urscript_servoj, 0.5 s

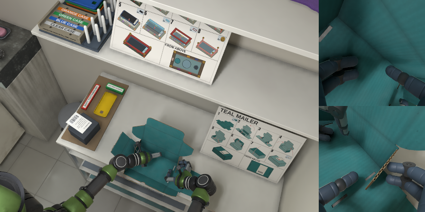R joints 6 6 77 52 -93 6, 559 -107 37, 58 52 -63, 77 -61 19, 45, tips 0 -31 129, 12 32 131, -12 30 131. L joints -15 -2 83 68 -32 87, 563 20 22, 49 -25 -84, 43 -76 48, 43, tips 0 31 130, 12 -30 131, -12 -28 129. Torso joints 721. Base. Camera 100 -142 1407, 48 15 -87, 39 -92 5
servoj([0.1126, 0.0961, 1.3401, 0.9019, -1.6304, 0.1128]) # right
rq_move(164) # right
set_thumb([0.000, -0.031, 0.129]) # right
set_index([0.012, 0.032, 0.131]) # right
set_middle([-0.012, 0.030, 0.131]) # right
servoj([-0.2576, -0.0350, 1.4421, 1.1897, -0.5618, 1.5258]) # left
rq_move(168) # left
set_thumb([0.000, 0.031, 0.130]) # left
set_index([0.012, -0.030, 0.131]) # left
set_middle([-0.012, -0.028, 0.129]) # left
set_torso([0.721])
set_base([0.000, 0.000, 0.0000])

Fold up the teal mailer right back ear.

servoj([-0.0541, 0.1321, 1.2657, 0.8744, -1.4073, 0.1578]) # right
rq_move(168) # right
set_index([0.012, 0.028, 0.130]) # right
set_middle([-0.012, 0.030, 0.130]) # right
servoj([-0.2553, -0.0345, 1.4008, 1.3151, -0.5502, 1.4015]) # left
rq_move(162) # left
set_middle([-0.012, -0.034, 0.135]) # left
set_torso([0.720])
set_base([0.000, 0.000, -0.0001])
